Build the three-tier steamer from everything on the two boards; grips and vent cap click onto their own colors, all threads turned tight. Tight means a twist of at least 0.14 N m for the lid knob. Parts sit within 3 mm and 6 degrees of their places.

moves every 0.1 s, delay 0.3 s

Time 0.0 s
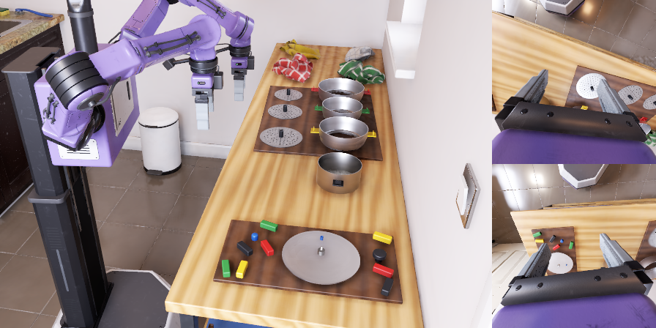C531 R479639531500600500506500600094e424587467 L499660621499600500505500600094e440587677

hold
B500500505
B500500518
L500500501 B500500537
B500500553
R500500503 L499500503 B500500562
R500499503 B500500565
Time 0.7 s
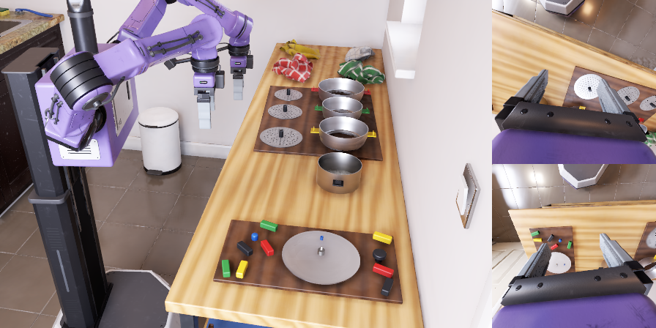C531 R480639533500600500502500600094e426587467 L498660625499600500501500600094e438587678

B500500563
B500500554
B500500540
B500500523
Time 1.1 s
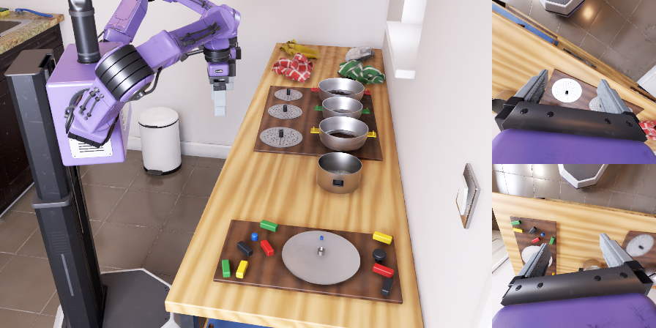C531 R487639555500600500482500598094e449587480 L485660648500600500481500598094e414587688

R500501498 L501500499 B504500508
R500501497 L501500498 B515500500
B531500498
B542500499
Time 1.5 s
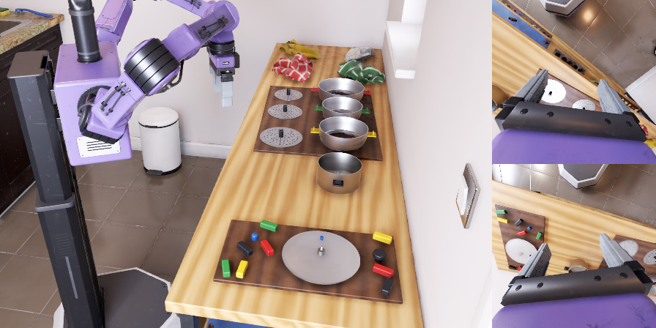C531 R488639564500600500474500597094e457587485 L479660656500600500473500596094e405587690

B543500499
R504501502 L504502502 B534500500
B518500501
B504500508
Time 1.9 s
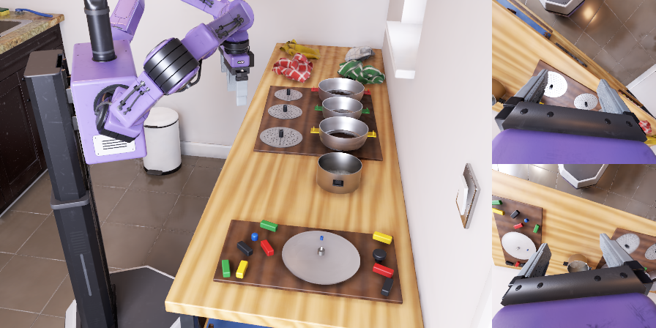C531 R501639566500600500474500597094e467587488 L492660659500600500473500596094e416587693

B498500520
L494497499 B498500531
R501501503 B500500528
B500500514
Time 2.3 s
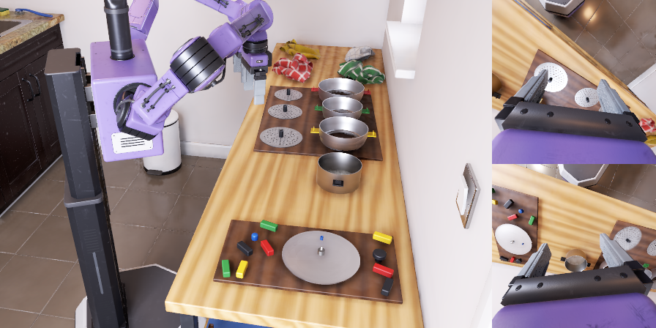C531 R509639569500600500473500596094e477587491 L499660662499600500472500596094e424587696

hold
R499499496
hold
hold
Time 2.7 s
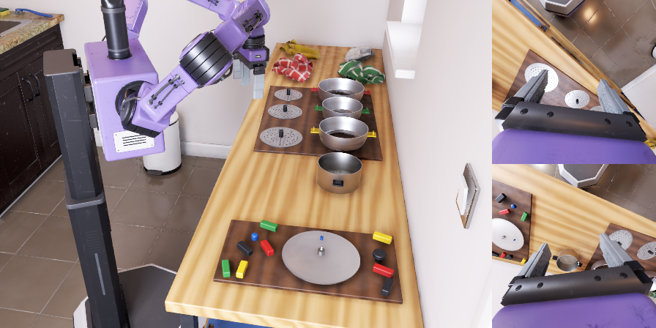C531 R509639577500600500467500594094e483587496 L493661669499600499466500594094e416587697

hold
hold
hold
hold
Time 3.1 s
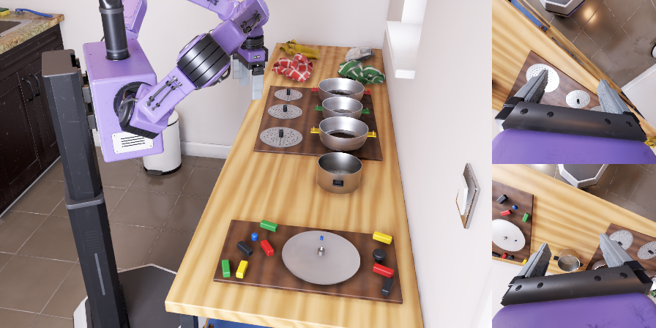C531 R508639576500600500467500594094e482587496 L492660667500600500466500594094e416587697

hold
hold
hold
R508502493500504500462
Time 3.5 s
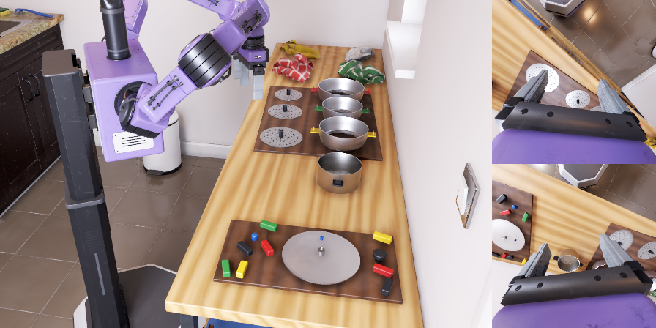C531 R508639576500600500467500594094e482587496 L492660668500600500466500594094e416587697

R516505485500509501500
R528509472500518502500
R537514463499526502500
R543518457499535503500
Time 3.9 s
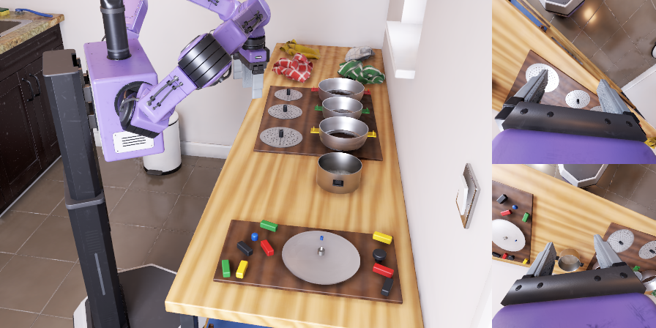C531 R509639575500600500469500595059e482587496 L492660668500600500466500594094e416587697

R544521456500540503500
R541522457500543504500
R538523459500544503500
R535523461501545503500
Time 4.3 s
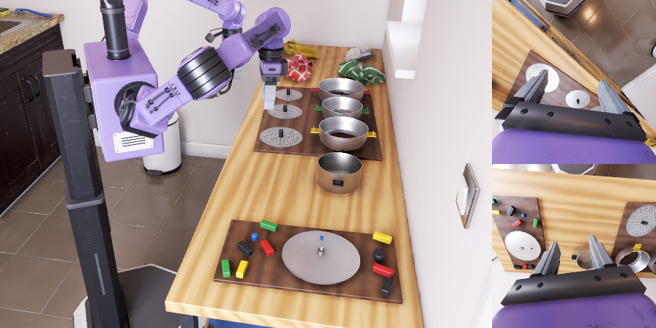C531 R523645561496600501507500600056e482594488 L493660668500600500466500594094e416587697

R533522463501545503500
R530522464502545503500
R529522466502545503500
R528523467503545502500
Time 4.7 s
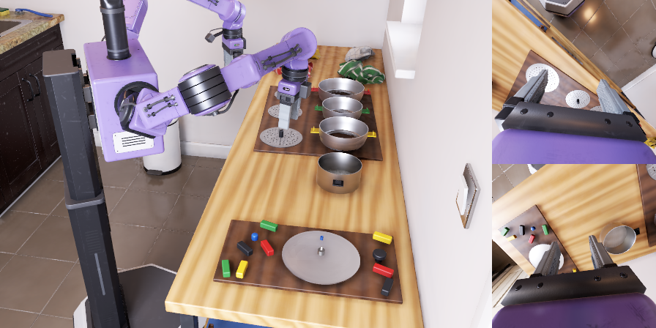C531 R534652548493600504551500586056e483599484 L492660668500600500466500594094e416587697

R527522468503545501500
R526523468503544501500
R525522468503544501500
R525523468503544500500
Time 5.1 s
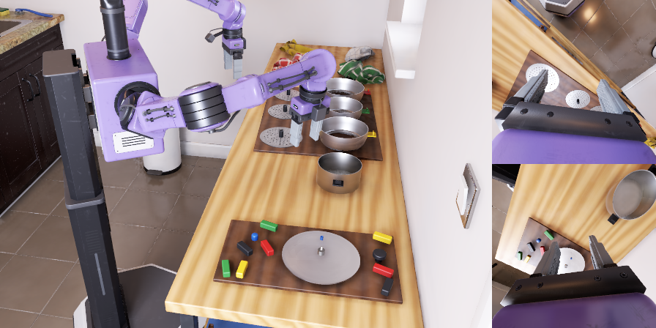C531 R544659537494599511588500548056e482606479 L492660668500600500466500594094e416587697

R525523468504545499500
R525523467504545499500
R524523466504545499500
R524523466503544498500
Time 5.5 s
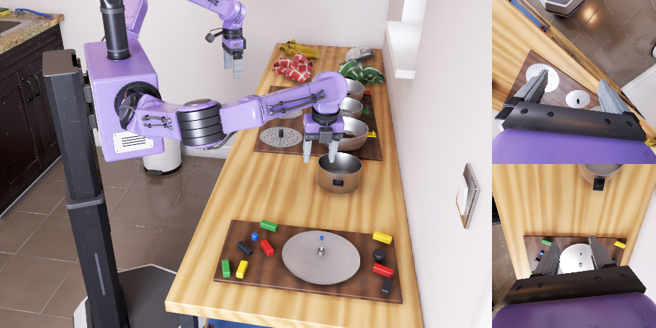C531 R553667525500599517600500497056e481613474 L492660668500600500466500594094e416587697

R524524465503544498500
R524525464502544497500
R523525462502545497500
R523526460502545496500
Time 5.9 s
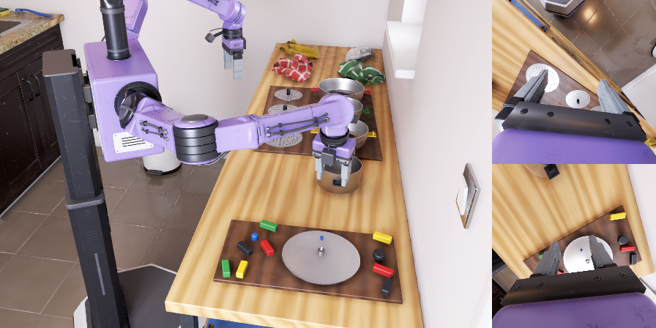C531 R562675514511598518584500447056e479620470 L492660668500600500466500594094e416587697

R523527458502545496500
R523528455501545496500
R522528452500545496500
R522529447500544495500
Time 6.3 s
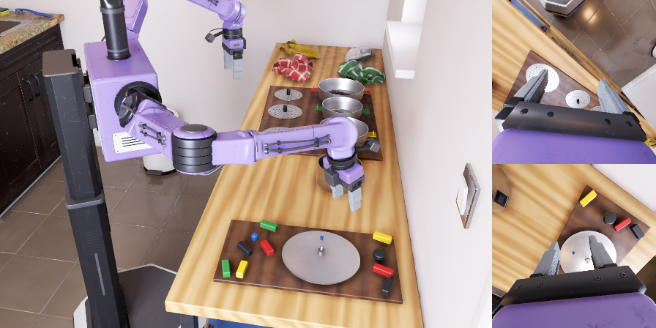C531 R570685499524596511540500408056e477626468 L492660668500600500466500594094e416587697

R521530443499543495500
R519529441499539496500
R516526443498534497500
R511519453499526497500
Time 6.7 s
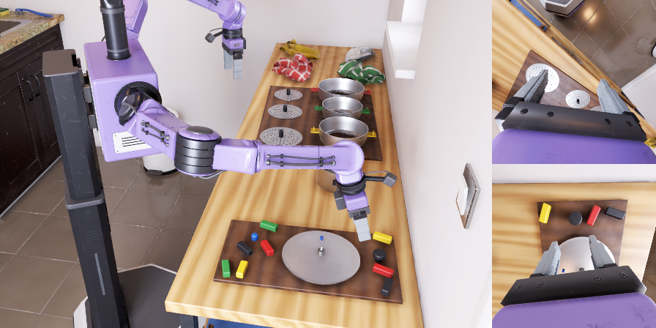C531 R577694484530595499494500400056e479626469 L492660668500600500466500594094e416587697

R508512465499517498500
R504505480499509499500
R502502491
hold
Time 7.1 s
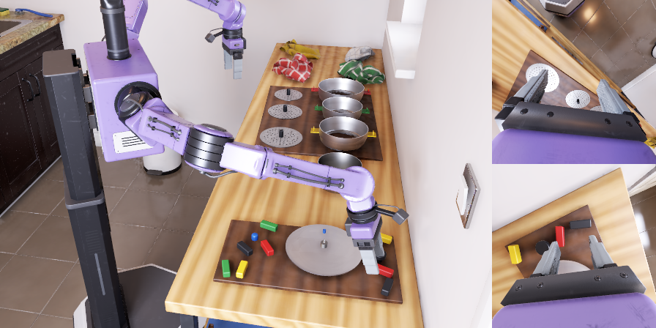C531 R582703465530594486457500410056e484627473 L493660668500600500466500594094e416587697

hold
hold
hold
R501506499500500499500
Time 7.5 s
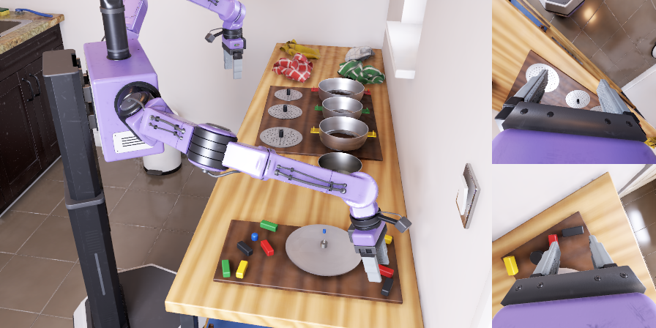C531 R583704461530594484452500412056e486627474 L492660668500600500466500594094e416587697

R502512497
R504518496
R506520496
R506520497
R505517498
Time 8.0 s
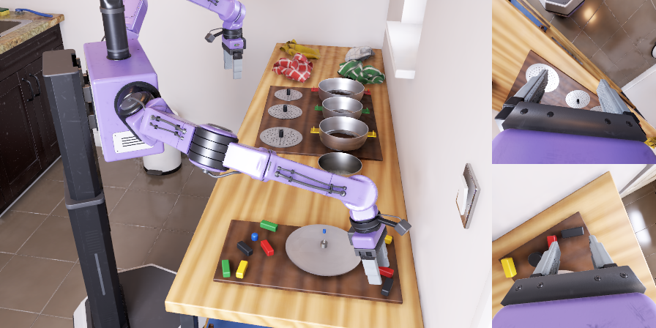C531 R583707461530594483452500412056e487628475 L492660668500600500466500594094e416587697

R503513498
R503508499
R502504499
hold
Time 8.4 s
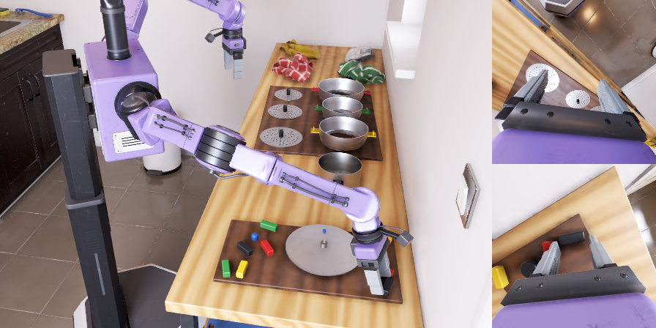C531 R585713460530594484452500412056e491631478 L493660668500600500466500594094e416587697

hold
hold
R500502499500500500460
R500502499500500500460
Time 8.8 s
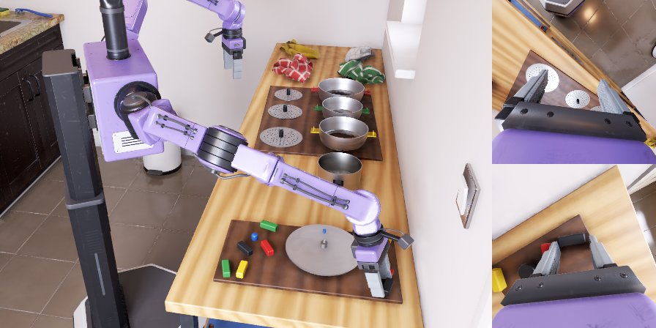C531 R585714460530594483452500412056e492631479 L492660668500600500466500594094e416587697

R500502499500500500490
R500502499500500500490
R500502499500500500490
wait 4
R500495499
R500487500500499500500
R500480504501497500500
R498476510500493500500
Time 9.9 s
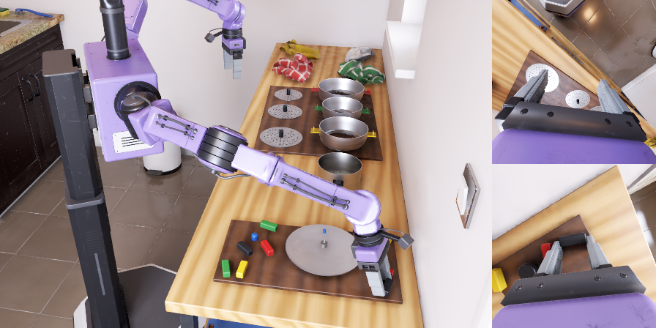C531 R585714460530594483452500412047e492631479 L492660668500600500466500594094e416587697

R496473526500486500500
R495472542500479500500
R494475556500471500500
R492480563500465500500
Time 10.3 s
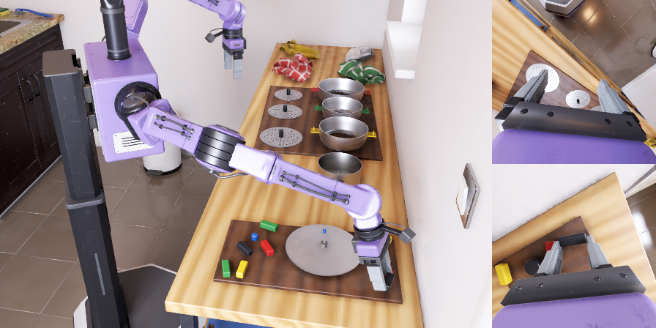C531 R585708461531594485457500410047e488628476 L493660668500600500466500594094e416587697

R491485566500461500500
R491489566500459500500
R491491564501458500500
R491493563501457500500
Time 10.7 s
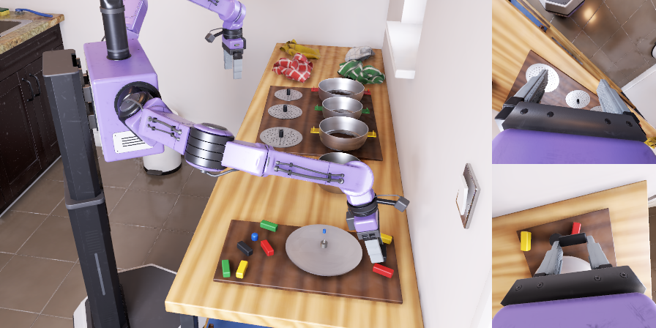C531 R584700477534594494484500401047e484626473 L492660668499600500466500594094e416587697

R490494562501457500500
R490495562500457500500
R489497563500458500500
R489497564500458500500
